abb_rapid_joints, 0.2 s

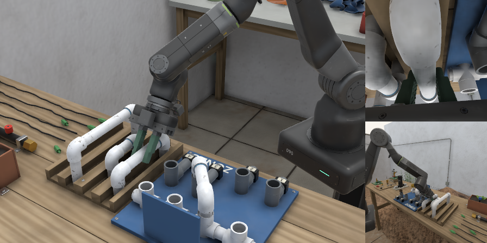R joints 22 41 84 47 34 -77, 618 -178 59, 57 21 -80, -34 94 0, 26. Torso joints 451. Camera 1078 638 729, -50 -69 -52, -81 59 -1
MoveAbsJ [22.1,41.3,84.3,46.7,33.9,-77.1], vmax, fine, tool0;
g_MoveTo 25.9;
Set_torso [450.5];

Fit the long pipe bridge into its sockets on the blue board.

MoveAbsJ [21.5,37.9,84.1,42.8,36.2,-72.0], vmax, fine, tool0;
g_MoveTo 15.7;
